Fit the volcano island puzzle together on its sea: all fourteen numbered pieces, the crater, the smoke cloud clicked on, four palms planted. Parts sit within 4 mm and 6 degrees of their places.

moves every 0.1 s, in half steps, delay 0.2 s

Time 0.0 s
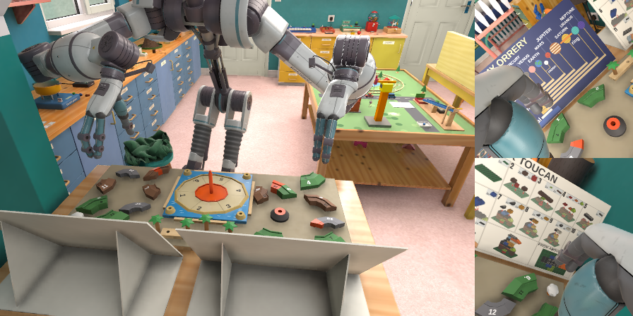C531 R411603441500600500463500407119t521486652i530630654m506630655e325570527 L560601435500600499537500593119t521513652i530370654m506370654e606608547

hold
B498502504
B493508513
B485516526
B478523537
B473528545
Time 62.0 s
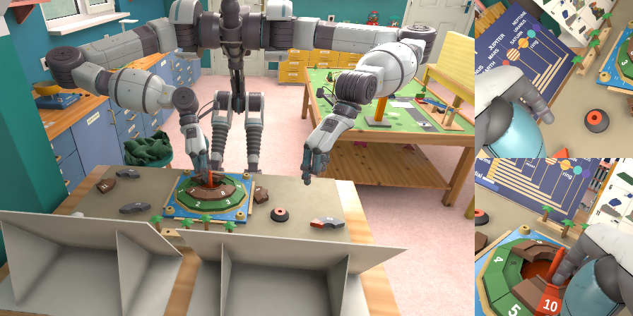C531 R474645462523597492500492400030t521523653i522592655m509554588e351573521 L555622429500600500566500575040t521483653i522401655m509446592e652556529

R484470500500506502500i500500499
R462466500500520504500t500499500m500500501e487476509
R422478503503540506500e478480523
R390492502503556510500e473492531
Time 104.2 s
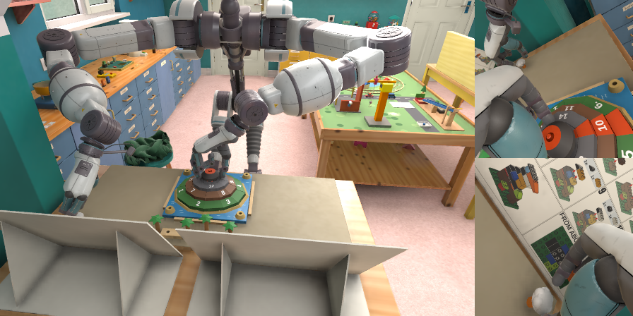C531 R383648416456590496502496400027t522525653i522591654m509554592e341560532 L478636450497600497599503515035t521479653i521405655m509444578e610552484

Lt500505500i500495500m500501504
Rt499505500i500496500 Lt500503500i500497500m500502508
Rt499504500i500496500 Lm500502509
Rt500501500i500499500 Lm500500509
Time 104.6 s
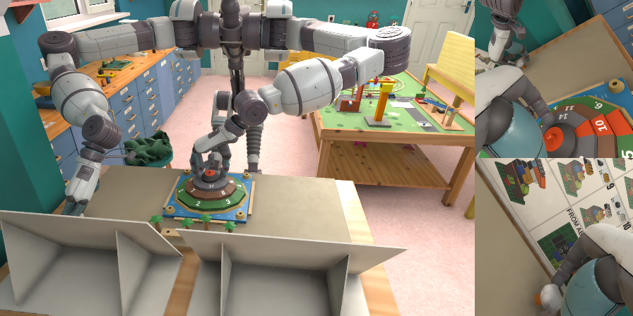C531 R383651416456590495502496400020t522530653i522588655m509554592e341562532 L478636450497600497599503515040t521483653i521401655m509445581e610552484

Rt501506499i501494499m500500498
Rt502511497i502490498m500499496 Lm500499504
Rt502512497i502488498
Rt501513497i501487497m500500496
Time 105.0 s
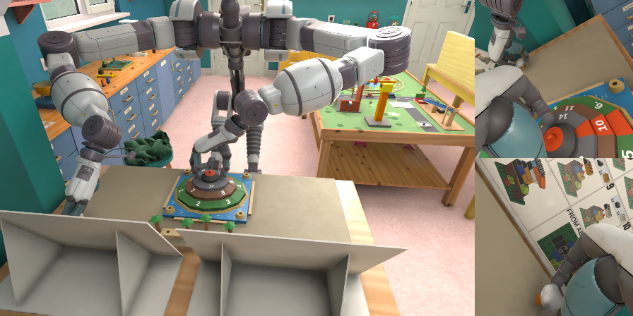C531 R383651416456590495502496400018t521532653i523586655m509554591e341562532 L478636450497600497599503515040t521483653i521401655m509446591e610552484

Rm500500496
Rm500500496
Rm500500496
hold
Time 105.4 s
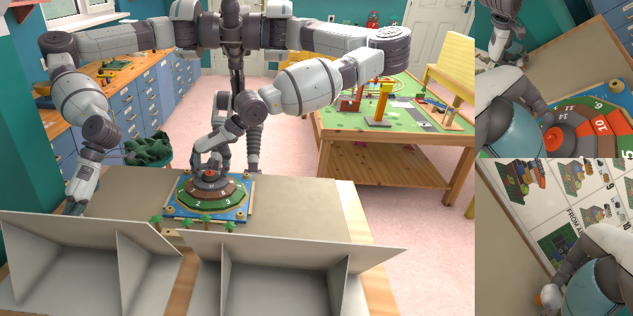C531 R383651416456590495502496400017t521533653i522586654m509554586e341562532 L478636450497600497599503515040t521483653i521401655m509445592e610552484

Rm500500496
R500496500 L500496500
R500488500e502488496 L500490500
R517478506t502513497m500502498 L504478498
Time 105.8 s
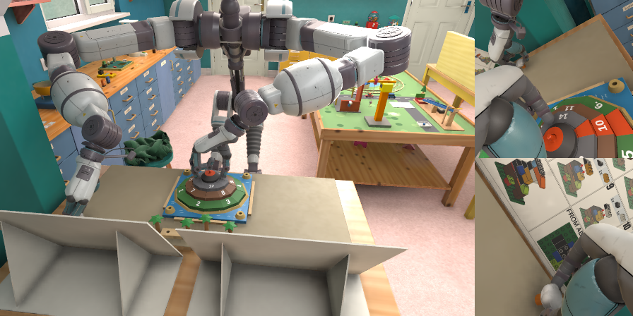C531 R383651416456590495502496400017t521533653i522586654m509554581e341562532 L478636450497600497599503515040t521483653i521401655m509445592e610552484

R546466517500498500500 L507466493498502502500
R576462528 L524466477495510509500
R596460534500496502500e517484474 L551484456489522513500
R607466536e524486465 L572502440486530518500
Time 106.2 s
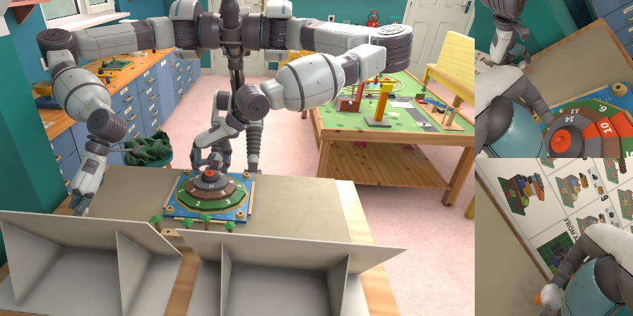C531 R389645419456590495503496400018t521533653i522586654m509556579e341560531 L479631449496600496599505514040t521483653i521401655m509445592e612550485

R609470536502496502500e526488463 L575510433486532522500
R609472538502496500500e532492458 L575514433489532523500
R607472538500496500500e537492454 L577518429489534525500
R609472540500496502500e543494449 L578518427491534525500
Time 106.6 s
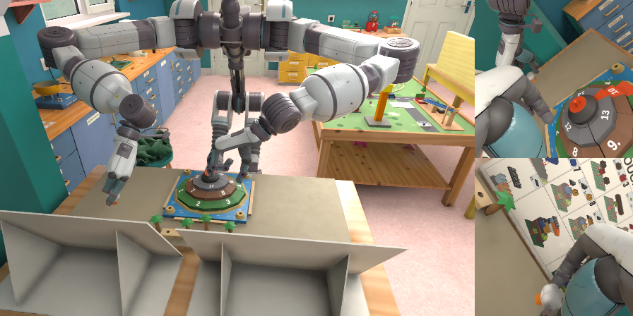C531 R412638426456589493506496400018t521533653i522586654m509556579e345557525 L493630436481598489598518491040t521483653i521401655m509445592e622560493

R613472542e552494442 L575518431492532523500
R617472541502496500500e560494439 L562516441492526521500
R617474541502496500500e567494436 L544514457496520515500
R615476542500496502500e575492433 L527508473499512508500
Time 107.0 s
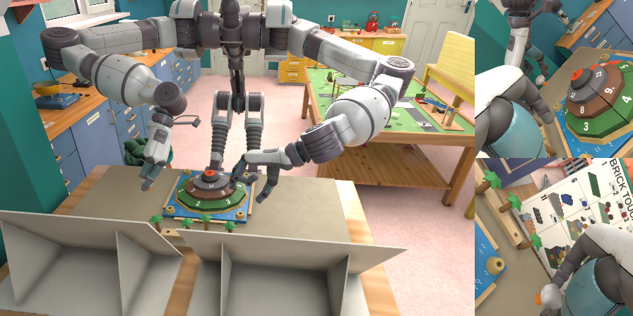C531 R439631436455589491510495401018t521533653i522585654m509556579e357556512 L510634420459590490587536465040t521483653i521401655m509445592e624578497

R615476542500496502500e579494435 L511502487498506502500
R613478542500496500500e584494438
R603480537500496500500
R586490533
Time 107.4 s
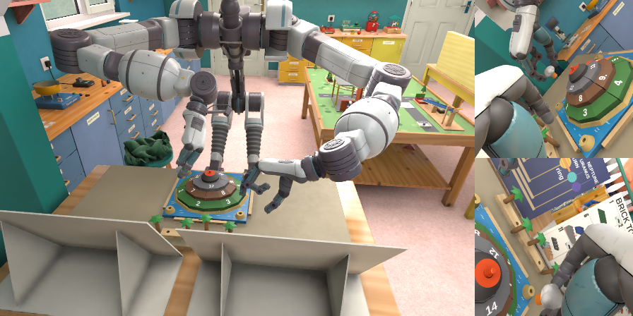C531 R461626444455589490512495401018t521533653i522585654m509556579e369555501 L513635416454589491583539459040t521483653i521401655m509445592e622581496

R561498521502498500500
R536506512
R515506506500498500500
hold
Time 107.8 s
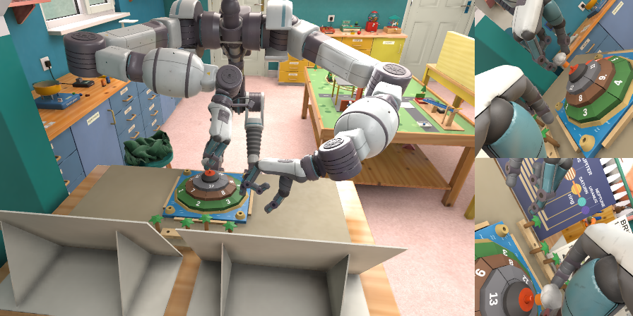C531 R477625450455589489514495401018t521533653i522585654m509556579e384556492 L513635416455589491583538459040t521483653i521401655m509445592e622580496

hold
hold
R498500498
R498502498
R498506498498500500500
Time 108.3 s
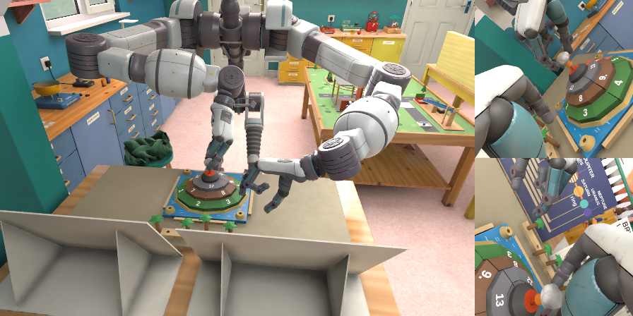C531 R478625450455589489515495401018t521533653i522585654m509556579e385556491 L513635416455589491583538459040t521483653i521401655m509445592e622580496

R498508500e502498500
R500508500
R502506500
R500506500t503513497
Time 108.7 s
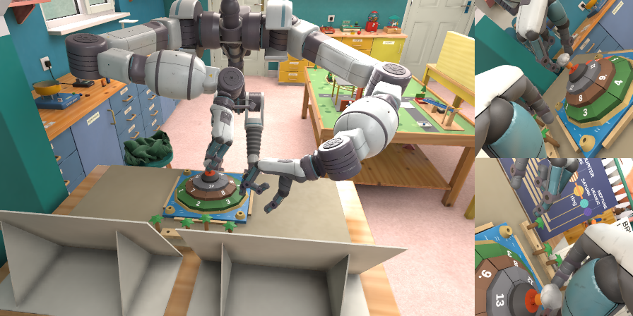C531 R478626450455589488515494401018t521533653i522585654m509556579e385556491 L513635416455589491583538459040t521483653i521401655m509445592e622580496

hold
hold
R500500500
hold
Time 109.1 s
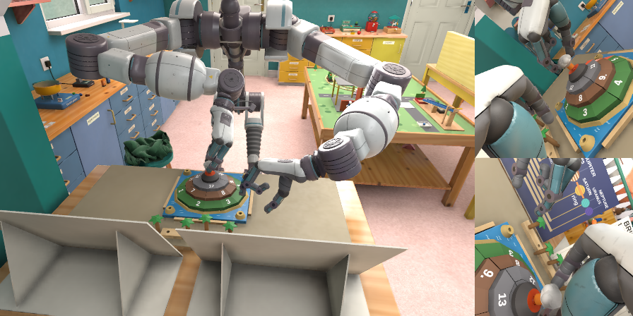C531 R478627450455589488515494401018t522533653i522585654m509556579e386557491 L513635416455589491583538459040t521483653i521401655m509445592e622580496

R500502500
R502504500t501510498i501491498
Rt500503499i500497499
R500502500t500499500i500501500
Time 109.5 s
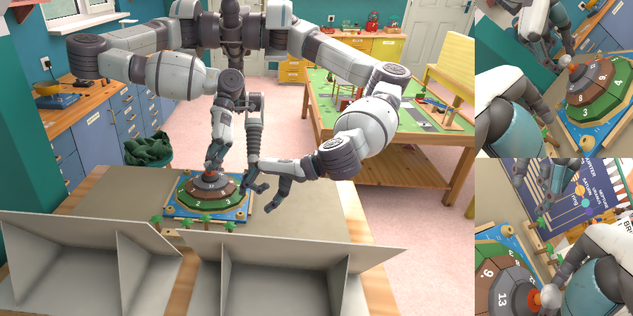C531 R478627450455589488515494401018t522533653i522585654m509556579e385557491 L513635416455589491583538459040t521483653i521401655m509445592e622580496

hold
Ri500501500
Rt500499500
Rt500497500i499503500
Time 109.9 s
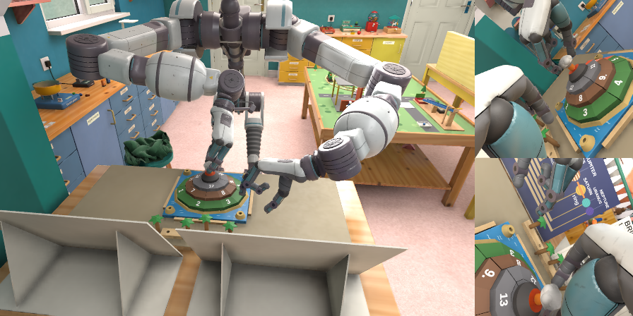C531 R478628450455589488515494401020t522531653i522587654m509556579e386557491 L513635416455589491583538459040t521483653i521401655m509445592e622580496

Rt500495500i499504500
Rm500499502
Rt500497500i500501500m500499507 L500500500502498500500t500498500i500502500
R502492498504500496500m500498509 L498500496506492497500t500495500i500505500
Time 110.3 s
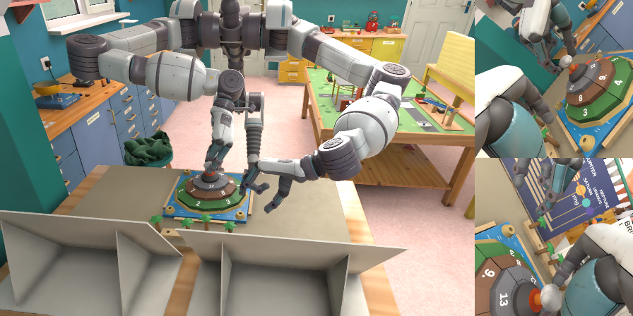C531 R478628450455589488515494401025t522528653i522590654m509556579e386557491 L513635416455589491583538459040t521483653i521401655m509445592e622580496

R502484496507498491500m500499509 L495502492509482491500t500492500i500508500
R499474488508498483500m499500507 L491502487517468486500t500490500i501510500
R498470478507498473500 L488500481524452481500t500489500i501511500
R496474468509498457500e430510544 L485500475534440480500t500490500i501511500e503450492
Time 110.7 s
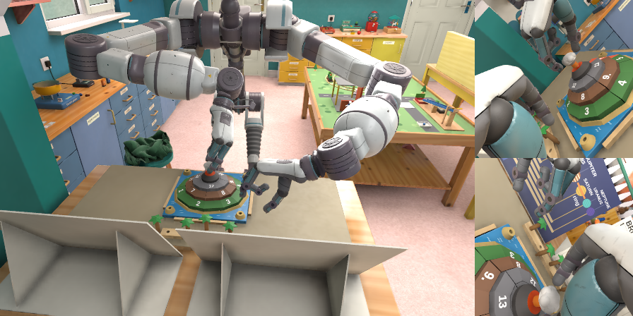C531 R479626450458590490515496401027t522525653i522591654m509553588e384557492 L513635416458590492587537466033t521479653i521405655m509445592e622579496

R494482460512500448500m500501501 L485502470542430481500t500490500i501505500e496440484
R492490465509500453500 L484504466547426489500t500496500i501505500e490442481
R493498475506500465500 L486506463548424495500t500496500
R498506486504500481500m500500501 L492508463549424503500t500497499i500505499
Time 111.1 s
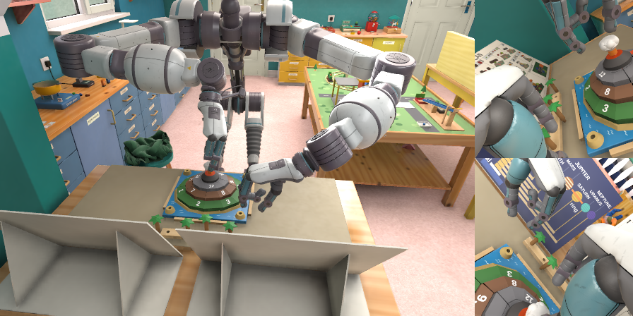C531 R479621444484599497516499401027t522525653i522591654m508554592e371559500 L511636411473596501595526513014t521466654i523418655m509445592e622570493

R501508494 L492510467547426509500t500499500i500501500e491460491
R502514500 L496516468544426517500e495464494
R500516502 L494520468541426524500e493468493
R498520502t499499500 L495528474535434526500
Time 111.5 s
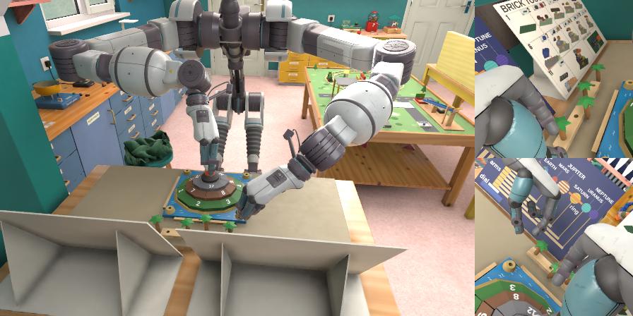C531 R479622440500600500516500401027t522525653i522591654m508554593e365563505 L508638405466592521572511568008t522462653i523422654m509445592e619561490

R500524500 L496532478527444525500t500499500
R500526498 L498536486516462518500
R500526498498500500500t500498501 L499534492507478509500
R498520500 L499524494
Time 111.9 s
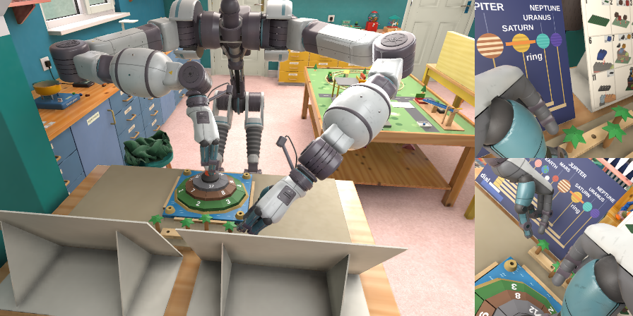C531 R479623441500600500516500401026t521526653i522591654m508554593e366564505 L505642399440577522531498595010t521463654i523421655m509445592e618557489

R496510500t501498501
R498502500t501497501 L502502496500500500500
R500494500496500502500 L502500498
R501490508493500511500t500497501
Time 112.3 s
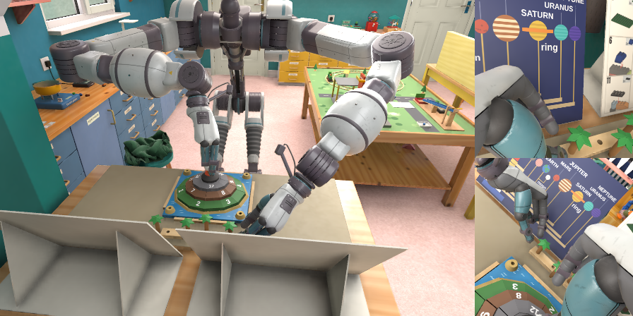C531 R479623441500600501516501401026t521526653i522591654m508554593e365564505 L505646398435574518522496597009t522462654i523421655m509445592e617557488

R502492520492500523500t500499500
R504502532490500539500t500501500e556462458
R506512538488500552500t500504499i500499500
R508522535489500549500
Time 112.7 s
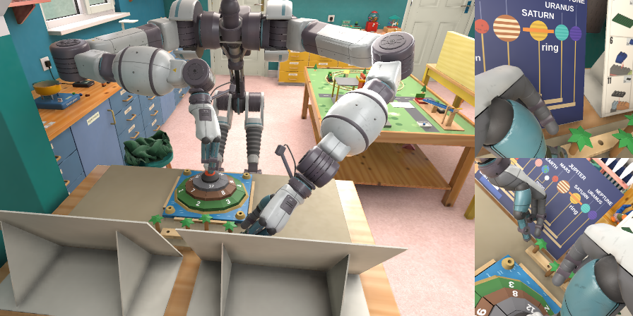C531 R479621442492600498516499401029t521523654i522591654m508554593e368562503 L505646398435574518522496597009t522462654i523421655m509445592e617557489

R505530528492502537500t500507499i500495499m500500498
R500530516496502523500t500501500i500498500m500501500
R499526506497500510500t500502500i500497500m500500499
R500516502t500498501i500501501m500500501
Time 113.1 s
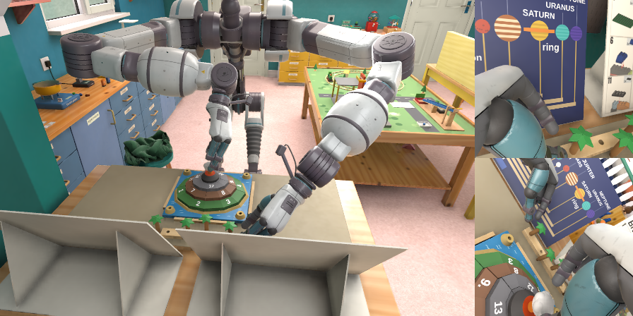C531 R479625449462592491516497401024t521528653i522590654m508554592e382557493 L505646398435574518522496597009t522462654i523421655m509445592e617557489

R500506502500500502500t500498500
hold
hold
Rt500502500i500497500
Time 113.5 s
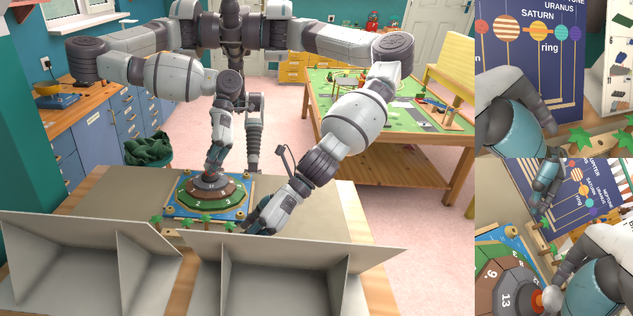C531 R479629450457590490516496401024t521527653i522589655m508554592e384559492 L505646398435574518522496597009t522462654i523421655m509445592e617557489

Rt500505500i500494500
Ri500494500
Rt500504500i500497500
Rt500501500i501496499
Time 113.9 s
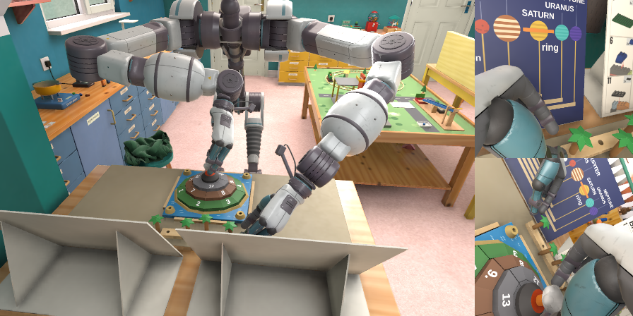C531 R479629450457590490516497401022t521529653i522587655m508554592e385558491 L505646398435574518522496597009t522462654i523421655m509445592e617557489

Rm500500499
Rm500500498
R500498500m500500497e498494500
R500496500e498492500
R500494500e498494500
R500492500e500494500
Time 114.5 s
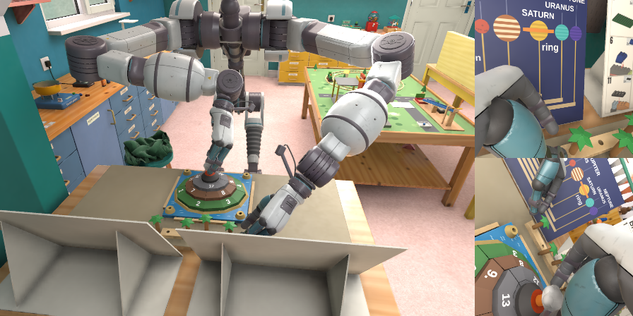C531 R479628450457590490516497401020t521530653i523585655m509554591e385558491 L505646398435574518522496597009t522462654i523421655m509445592e617557489

R500492502
hold
hold
hold
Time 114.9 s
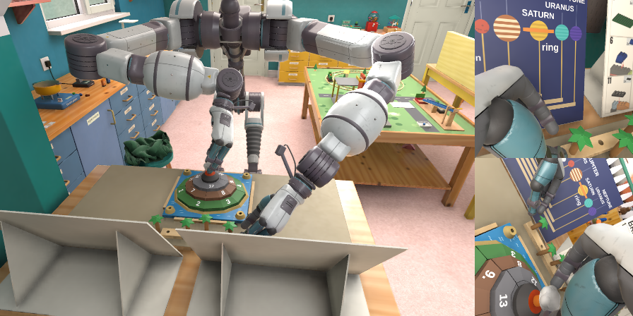C531 R478627450457590490516497401020t522530653i523585655m509554590e385557491 L505646398435574518522496597009t522462654i523421655m509445592e617557489

L491506505500492500500
L485512512500486500500
R500498500 L472518515500482498500
L466524516500482498500e402390451
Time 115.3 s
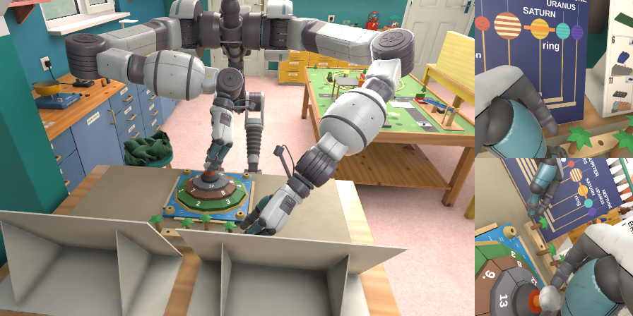C531 R479627450457590490516497401020t521530653i523586655m509554590e385557492 L503648399434573515517496598009t522462654i523421655m509445592e614551486

Re500500500 L471516509500488498500e418426465
Ri500497500 L482510504t500498500i500501500e449464479
L490502501500498498500t500494500i501505500e475482491
L494500501
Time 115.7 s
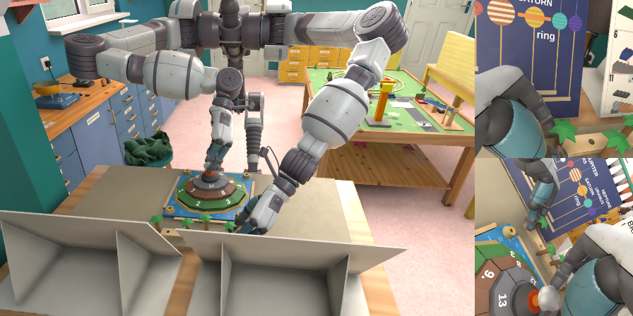C531 R478627450457590490516497401019t521530653i523585655m509554590e385557491 L498651401433574509509496600009t522462654i523421655m509445592e601537480

Rt501501500 Lt500494500i501505500
Lt500495500i500505500
Lt500499500i500501500
Lt500496498i500504498
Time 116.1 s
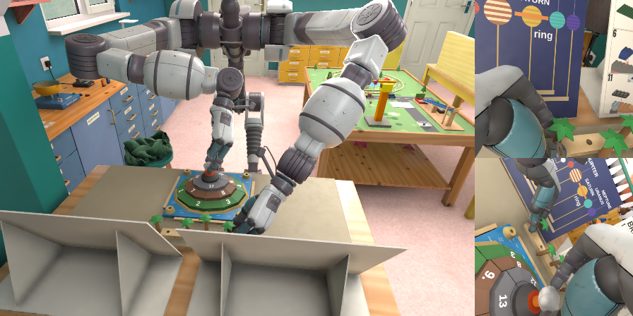C531 R479627450457590490516496401020t522530653i523585655m509554589e385557491 L497651401433574508508496600000t522456654i524426655m509445592e598535479

Ri500498500 L500500500t500492497i501508497m500500496
R500494500i500499500 L500494500t501489496i502510496
R498486500t500499500i500501500 L500484502500502500500i502510497m500500496
R494474497502502496500 L501470510500510502500m500500496
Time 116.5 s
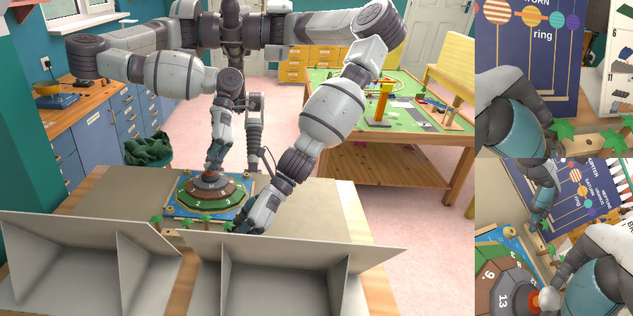C531 R479627450457590490516497401020t522530653i523585655m509554589e385557491 L497651401433574508508496600000t521455653i524427655m509445590e597535478

R485466490503506488500t499502500i500496499m500500504 L504462520500520504500m500500496
R473476477504514477500t500505500i501493500e455496527 L511472525500526504500m500500496
R460496468503520470500t500505500 L515484525499528506500
R453506461502520466500t500505500 L517492524499530506500m500500496
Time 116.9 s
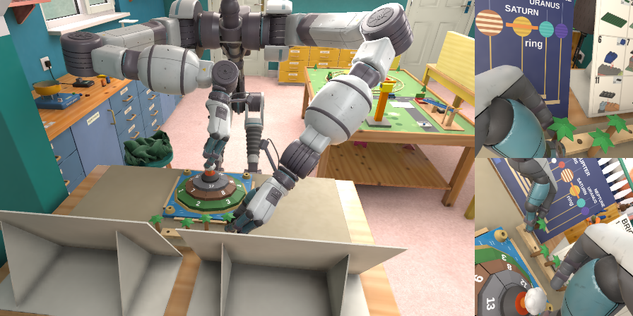C531 R477621448462592492513497401018t521531653i523583655m509554592e381556493 L497645404434573515518496598000t521455653i525427655m509445585e606538482

R451508461504520463500t500501500i500498499 L519494524501530506500
R443510458501526458500t500504499i500495498m500500498 L515494530501534508500m500500496e530592533
R430516449498532448500t500502500i499500500m500500499 L517498542501544510500
R419524441495536440500e412554592 L519500548501552512500
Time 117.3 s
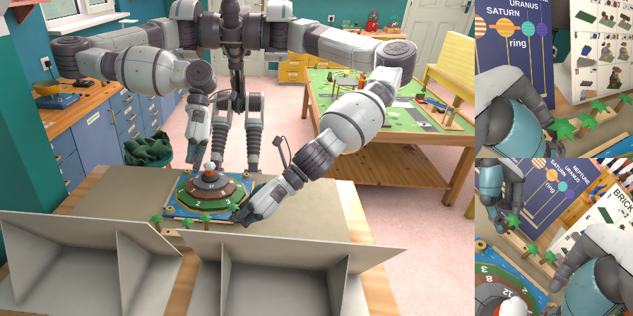C531 R468623441487599499496498400010t522535653i524578655m509554593e368560502 L500643410437572529539497592000t521455653i525427655m509445581e621563492

R408534436488540431500i500502501m500500501e413560606 L517510540503544510500
R404542432482544428500e420568614 L509516525503528508500
R404554434476544428500e436576610 L504514514502514504500
R411562439472542433500 L500506504502506502500
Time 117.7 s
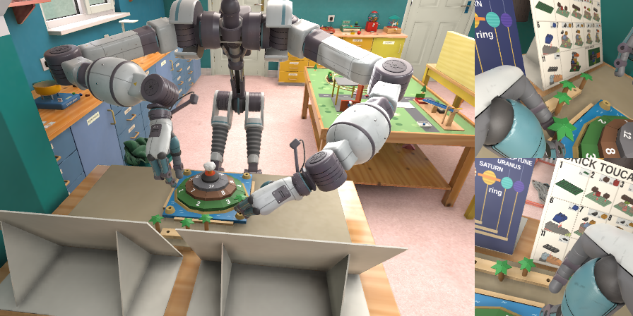C531 R452628427531595491469502405009t522537653i523578655m509554593e350571521 L504644419444568548565500576000t521455653i525427655m509445579e623577496

R430570453474534447500
R452570467478524464500
R474558483486516479500
R491542493493508491500e506534513
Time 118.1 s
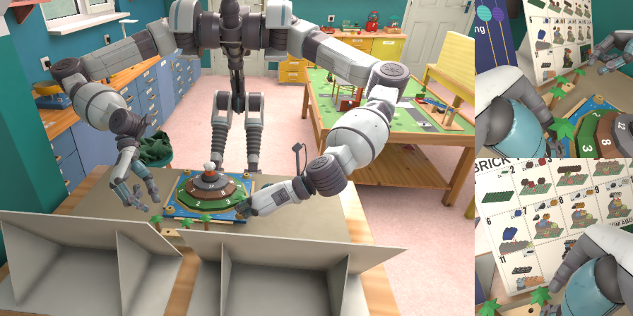C531 R436640415561571465446505416009t522537653i524578655m509554593e341587540 L504645420446567551568500573000t521455653i525427655m509445579e621580495

R500522498e504514504
Re502506502
hold
hold
